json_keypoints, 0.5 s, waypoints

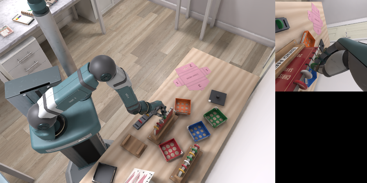R 94 544 171, 44 34 -83, -54 84 5, 0, tips 15 40 124, 23 55 125, 7 55 125. Base. Camera 604 266 1285, -54 15 -83, 37 93 -7
{"arm": {"points": [40.6, 503.5, 270.2, 99.3, 535.3, 170.0, 88.4, 552.2, 171.0], "thumb": [14.9, 39.8, 123.9], "index": [23.0, 55.3, 125.2], "middle": [6.6, 54.6, 125.2]}, "base": [0.0, 0.0, 0.000]}

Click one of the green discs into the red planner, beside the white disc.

{"arm": {"points": [37.1, 502.5, 254.6, 97.8, 536.1, 156.1, 86.3, 552.9, 156.9], "thumb": [17.6, 59.4, 115.7], "index": [21.1, 45.0, 121.1], "middle": [5.5, 45.5, 120.5]}}
